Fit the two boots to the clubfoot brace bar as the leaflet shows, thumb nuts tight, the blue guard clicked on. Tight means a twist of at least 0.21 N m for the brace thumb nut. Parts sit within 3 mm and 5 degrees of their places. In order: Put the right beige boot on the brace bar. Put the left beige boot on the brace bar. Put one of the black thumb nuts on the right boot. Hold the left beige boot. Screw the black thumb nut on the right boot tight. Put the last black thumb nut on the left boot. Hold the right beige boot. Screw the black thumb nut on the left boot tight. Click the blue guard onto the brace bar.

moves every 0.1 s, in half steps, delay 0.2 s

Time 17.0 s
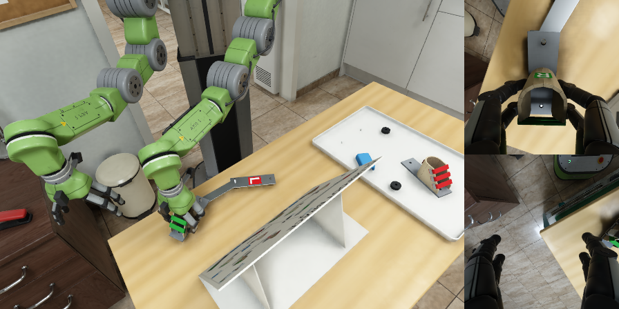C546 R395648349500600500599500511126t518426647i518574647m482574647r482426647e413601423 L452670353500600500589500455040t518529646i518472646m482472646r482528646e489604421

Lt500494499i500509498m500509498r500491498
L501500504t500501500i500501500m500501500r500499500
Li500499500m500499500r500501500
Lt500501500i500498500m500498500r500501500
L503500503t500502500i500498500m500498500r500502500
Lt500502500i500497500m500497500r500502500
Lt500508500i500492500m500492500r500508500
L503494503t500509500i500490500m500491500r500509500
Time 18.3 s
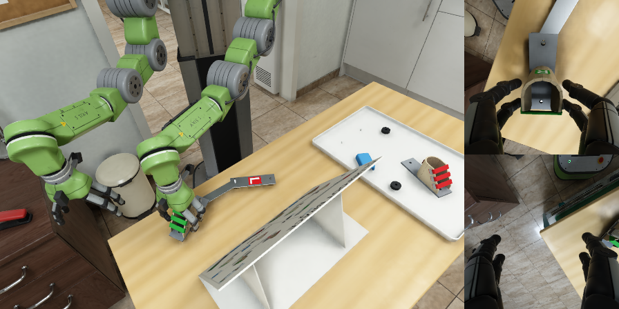C546 R395648349500600500599500511126t518426647i518574647m482574647r482426647e413601423 L452664353499600499589500455065t518541646i518460646m482460646r482540646e489602422

L560444530501490502500e533524522
L585468540503488500500
L598488545502486499500
L603502548502484499500
L603502548504484499500
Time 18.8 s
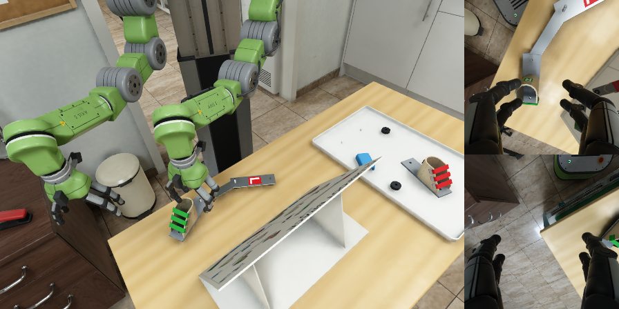C546 R395648349500600500599500511126t518426647i518574647m482574647r482426647e413601423 L468652360499600499593501462065t518541646i518459646m482459646r482541646e499609430

L603502548504486499500
L602500547502486499500
L603500545502484499500
L605500544503484497500
L606502543503486497500
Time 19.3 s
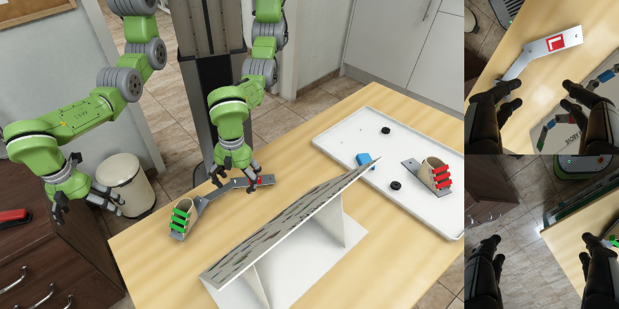C546 R395648349500600500599500511126t518426647i518574647m482574647r482426647e413601423 L495652372498600499597501476065t518541646i518459646m482459646r482541646e513615444

L607502537502486499500
L608500533502486499500
L609500530502486499500
L610500526502486499500
L611502520502486499500
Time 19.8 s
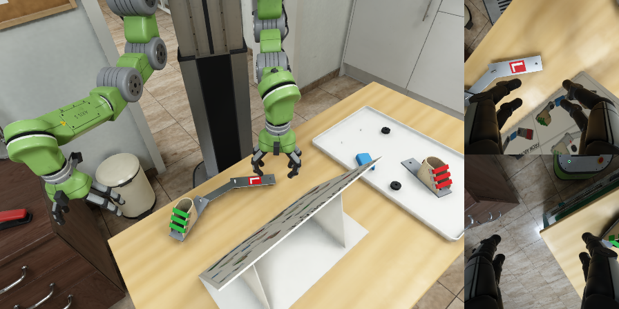C546 R395648349500600500599500511126t518426647i518574647m482574647r482426647e413601423 L523652381499600499599501489065t518541646i518459646m482459646r482541646e523616455

L611500515502486499500
L611500512502486499500
L610500508502486499500
L610500502500488497500
L611498499500488497500
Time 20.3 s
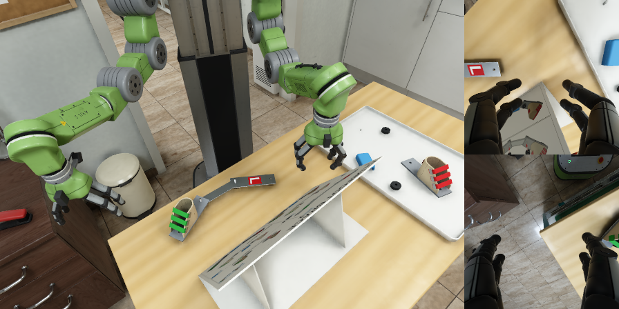C546 R395648349500600500599500511126t518426647i518574647m482574647r482426647e413601423 L553652385498600500600502502065t518541646i518459646m482459646r482541646e531615454

L611498496499488498500
L610498495499488498500
L610498495500488497500
R500498503 L611498493500488497500
L610498495499488498500
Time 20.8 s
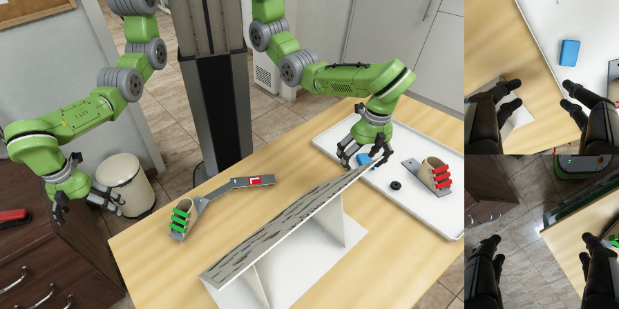C546 R396648349500600500599500511126t518426647i518574647m482574647r482426647e413601423 L583652383498600501599502512065t518541646i518459646m482459646r482541646e545613445

L610498495497488497500
L610498495499488496500
L607496495499488496500
L604496494497488497500
L591496495497490497500
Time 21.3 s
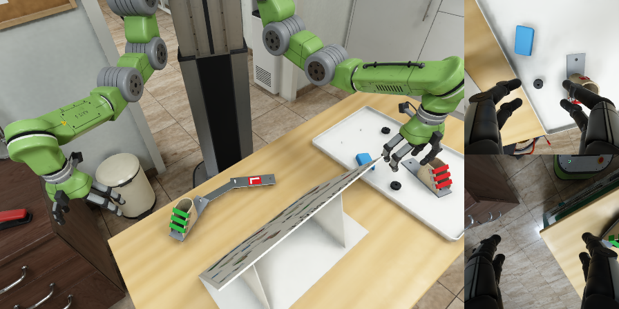C546 R396647349500600500599500511126t518426647i518574647m482574647r482426647e413601423 L612653381498600501597501523065t518541646i518459646m482459646r482541646e563606437

L577496497497492497500
L554496498499494496500
L534496499
L516498500
hold
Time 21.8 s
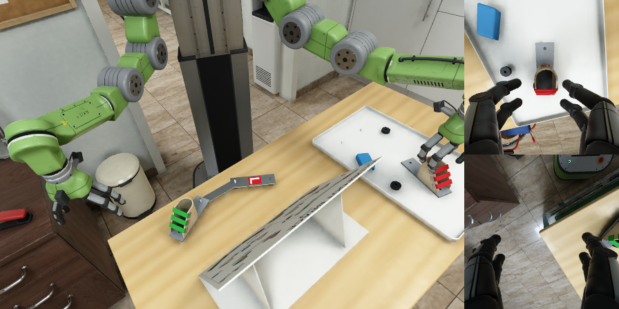C546 R396647349500600500599500511126t518426647i518574647m482574647r482426647e413601423 L631652380499600501596501530065t518541646i518459646m482459646r482541646e575596432

Le502478499
L496496501500500500500
hold
hold
hold
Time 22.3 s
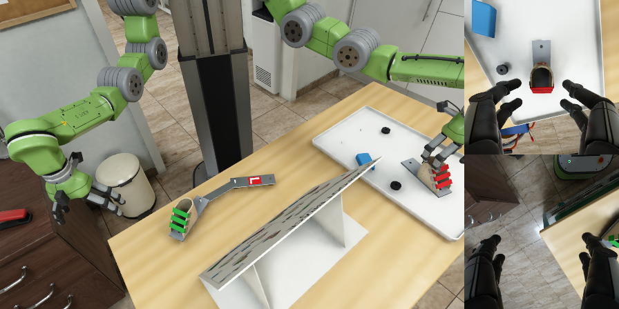C546 R396647349500600500599500511126t518426647i518574647m482574647r482426647e413601423 L631652380499600501596500530065t518541646i518459646m482459646r482541646e575595432

hold
L497498503
L494498502
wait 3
L498512501500496500500
L500530503499494498500
L498546504499494498500
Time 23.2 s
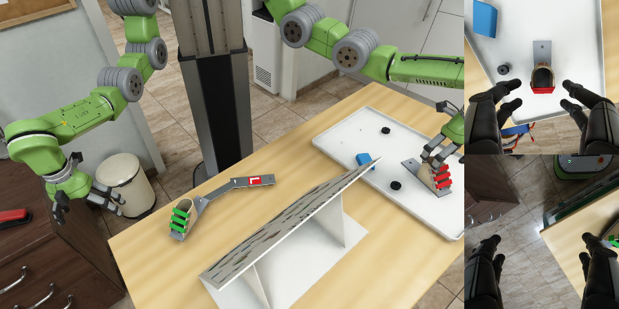C546 R396647349500600500599500511126t518426647i518574647m482574647r482426647e413601423 L631653380500600500595500530065t518541646i518459646m482459646r482541646e575596432

L500556503e500504500
L498556501
L498548501499498498500
L497538503
L497526503
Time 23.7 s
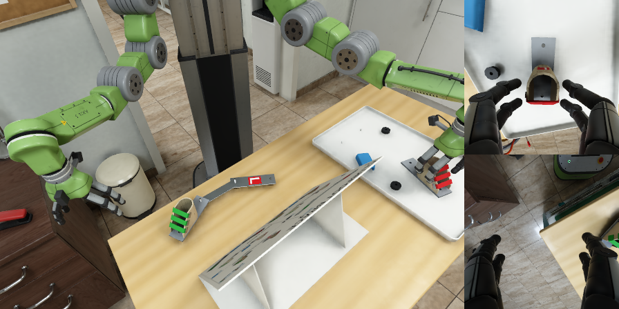C546 R396647349500600500599500511126t518426647i518574647m482574647r482426647e413600423 L631666380499600500594500533065t518541646i518459646m482459646r482541646e575598432

L498516501
L498510501
hold
L497500503
hold
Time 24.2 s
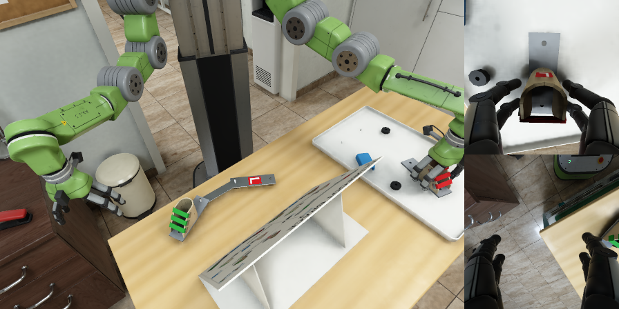C546 R396647349500600500599500511126t518426647i518574647m482574647r482426647e413600423 L631673380500600500594500534065t518541646i518459646m482459646r482541646e575598432

hold
Lt500497500i500503500m500503500r500497500
L497500503t500491500i500509500m500509500r500491500
Lt500488500i500512500m500512500r500488500
Lt500496500i500506500m500506500r500494500
Lt500484496i500524494m500524494r500476494
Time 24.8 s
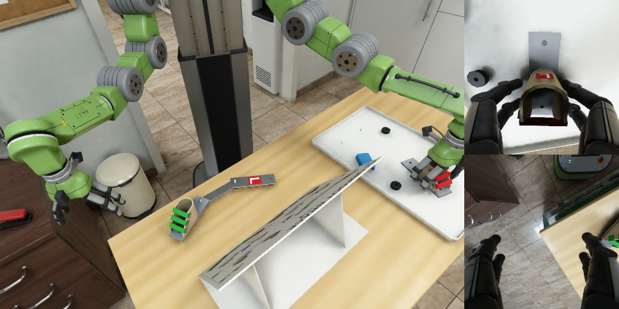C546 R396647349500600500599500511126t518426647i518574647m482574647r482426647e413600423 L631673380500600500594500534051t518533647i518466646m482466646r482534646e575599432

Lt500470489i500541483m500541483r500459483
Lt500463483i500549473m500549473r500450472
Lt500468486i500544478m500544478r500455477
Lt500473489i500538483m500538483r500461482
Lt500477492i500533487m500533487r500467487
Lt500480493i500530489m500530489r500470489
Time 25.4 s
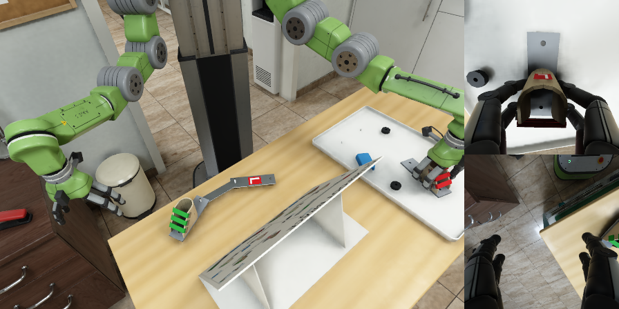C546 R396647349500600500599500511126t518426647i518574647m482574647r482426647e413600423 L631673380500600500594500534039t518528646i518472645m482472645r482528646e575599432

L497494503t500481494i500528490m500528490r500472490
L497478503t500482495i500527491m500527491r500473491
L497460503t500483495i500526492m500526492r500474492
L498436501i500525492m500525492r500475492
L493418504t500484495i500524492m500524492r500476492
L476406505500494500500i500523493m500523493r500477492
L450410506501488502500t500485496r500477493
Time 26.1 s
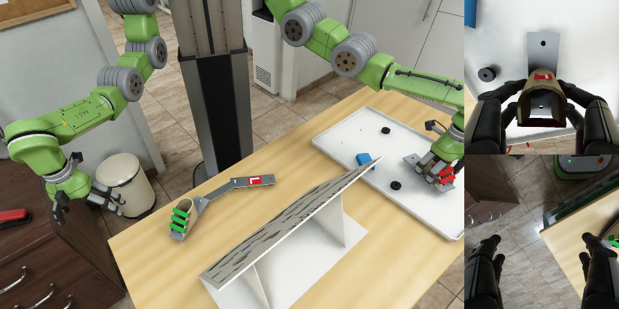C546 R396647349500600500599500511126t518426647i518574647m482574647r482426647e413600423 L631663380500600500594500534040t518528646i518472646m482472646r482528646e574598433

L421434510501482502500i500522493m500522493
L397464513501478502500
L383486515503476503500r500478493
L381496513501474504500m500522494
L383500515501472504500i500521494m500521494
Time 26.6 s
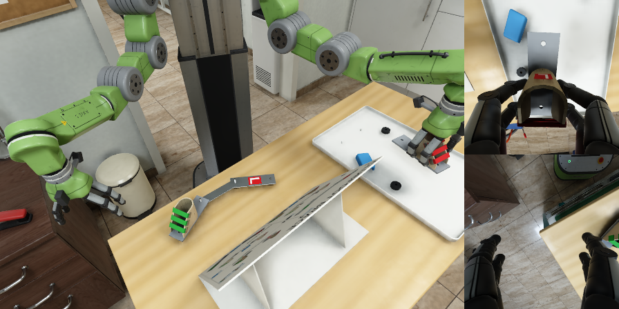C546 R396647349500600500599500511126t518426647i518574647m482574647r482426647e413600423 L613647382502600499588499548040t518528646i518472646m482472646r482528646e559601440

L384500513503474503500t500486496
L384500513503474503500
L383500515500474503500
L383502515500474503500
L384502513503472503500e451504532
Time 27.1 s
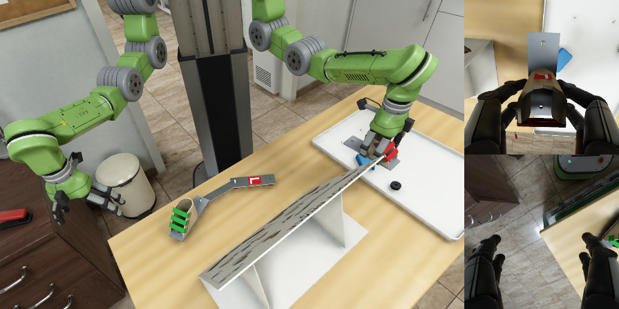C546 R396648349500600500599500511126t518426647i518574647m482574647r482426647e413600423 L581646385501600499574500568040t518528646i518472646m482472646r482528646e540604451

L384500513503472503500e458512528
L384500513503474503500e460514530
L384502513500474503500e464512529
L383502515500472503500e468508528
L384500522503472503500e473506526
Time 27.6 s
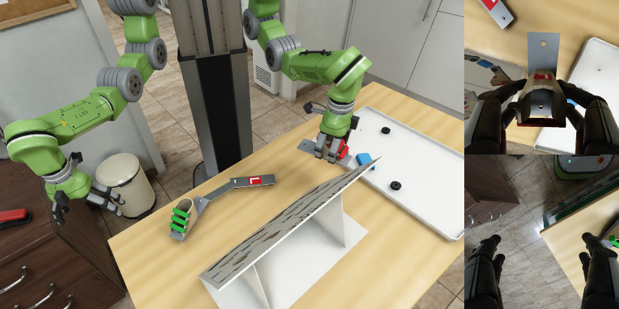C546 R395648349500600500599500511126t518426647i518574647m482574647r482426647e413601423 L551646389502600499555500584040t518528646i518472646m482472646r482528646e528607461

Re500498497 L387500529503470503500e477508528
L389502533500464503500e479504531
Re499496498 L390502538500460503500e484506530
L391504539501460504500e487500525
Re500506497 L395514538503460503500
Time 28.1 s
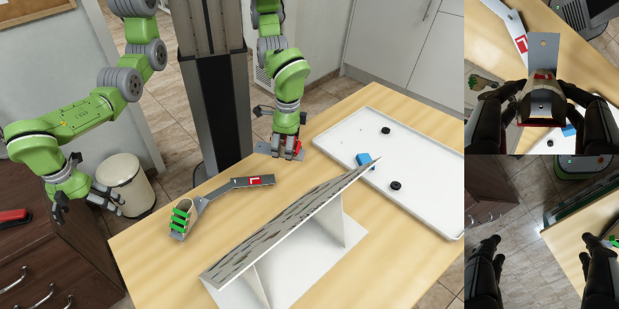C546 R395648349500600500599500511126t518426647i518574647m482574647r482426647e413600423 L520646395502600499528500596040t518528646i518472646m482472646r482528646e521609470

L411530532501464502500
L433546524501474502500
L458546516500484503500
L478538508500492503500
L491526505500496503500
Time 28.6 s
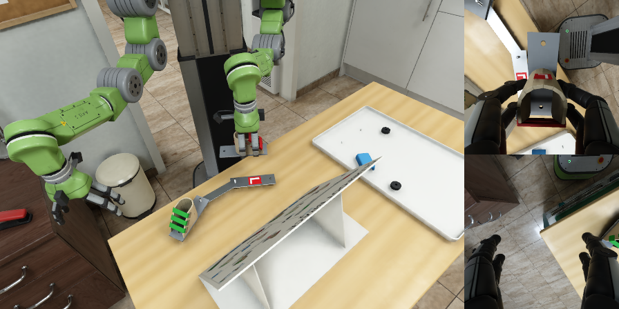C546 R395648349500600500599500511126t518426647i518574647m482574647r482426647e413601423 L497654403501600500498500600040t518528646i518472646m482472646r482528646e520612474

L497516505
L498508504
hold
hold
hold
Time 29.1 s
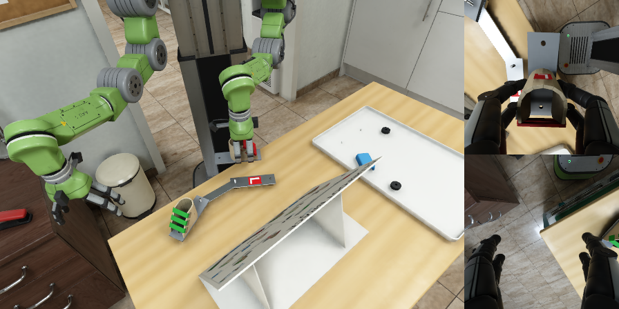C546 R395648349500600500599500511126t518426647i518574647m482574647r482426647e413601423 L495659404500600500495500600040t518528646i518472646m482472646r482528646e520614475

hold
hold
L504500502
hold
L503498503
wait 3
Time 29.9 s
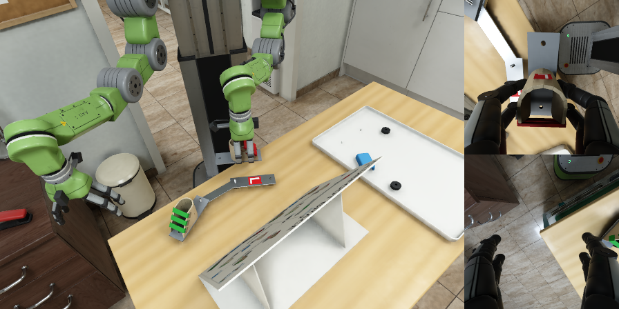C546 R395648349500600500599500511126t518426647i518574647m482574647r482426647e413601423 L495659404500600500495500600040t518528646i518472646m482472646r482528646e520614475

hold
L501500502500498500500
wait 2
L511498491
L518500479
L528500465
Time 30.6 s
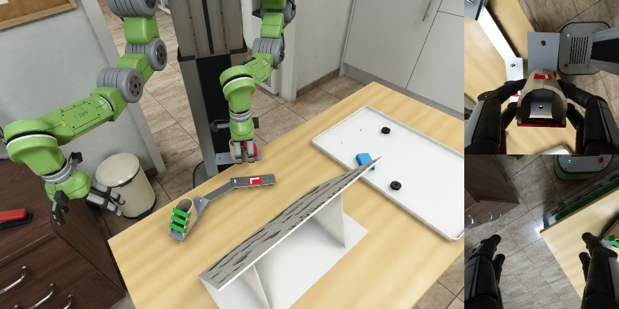C546 R395648349500600500599500511126t518426647i518574647m482574647r482426647e413601423 L496659404500600500494500600040t518528646i518472646m482472646r482528646e520614475

L534500457
L534502460
L529502467499498498500
L522502473
L517506480
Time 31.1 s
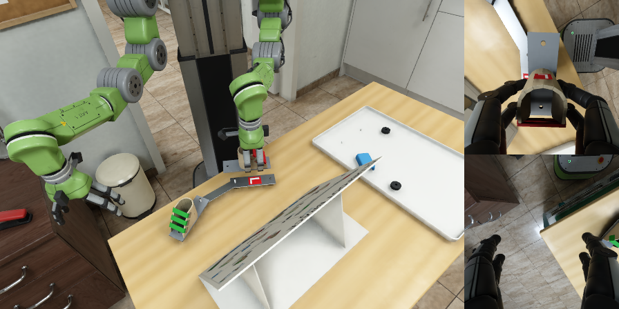C546 R395648349500600500599500511126t518426647i518574647m482574647r482426647e413601423 L503660394500600501494499600040t518528646i518472646m482472646r482528646e519614466

L512510487
L508512493
L504512499
L501512502
L501508502
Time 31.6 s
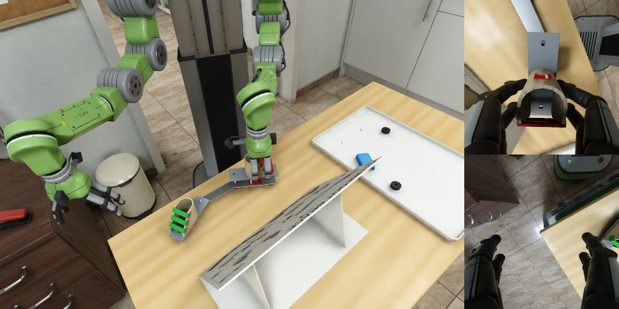C546 R395648349500600500599500511126t518426647i518574647m482574647r482426647e413601423 L507663389500600500493500600040t518528646i518472646m482472646r482528646e519616464

L500506503
L500510503
L501516502
L501518502
L501518502
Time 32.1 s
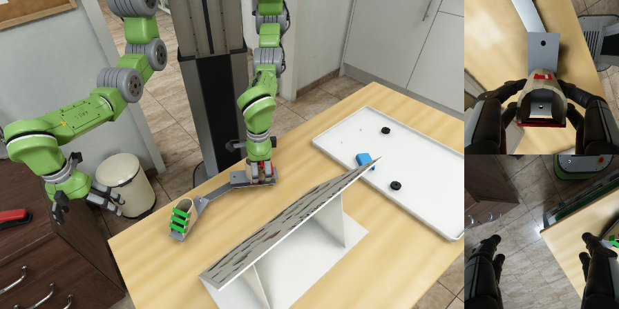C546 R395648349500600500599500511126t518426647i518574647m482574647r482426647e413601423 L507666389501600500493500600040t518528646i518472646m482472646r482528646e519617464

L500518503
L501516502
L503510503
hold
hold
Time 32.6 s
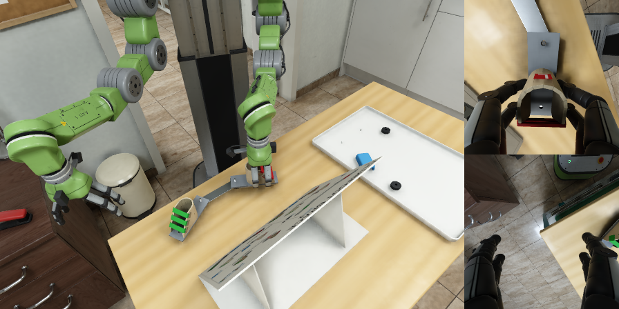C546 R395648349500600500599500511126t518426647i518574647m482574647r482426647e413601423 L507671389501600500493500600040t518528646i518472646m482472646r482528646e519619464

L500500503t500493498i500511497m500511497r500489497
L500498503t500501500i500501500m500501500r500499500
Li500499500m500499500r500501500
Lt500501500i500499500m500498500r500501500
Lt500502500i500498500m500498500r500502500
Lt500503500i500498500m500498500r500502500
Lt500509500i500490500m500492500r500509500
L501496502t500509500i500490500m500491500r500510500
L501482502
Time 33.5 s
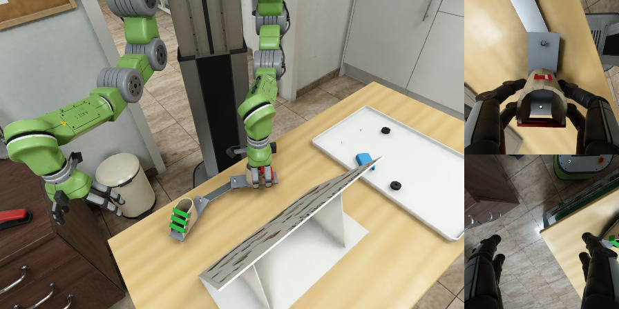C546 R395648349500600500599500511126t518426647i518574647m482574647r482426647e413601423 L507671389501600500493500600050t518534646i518467646m482467646r482533646e519619464

L501464502
L501442502e498480491
L505428503500504500500e499476490
L533430508500522500500m500499501
L566444512500542500500
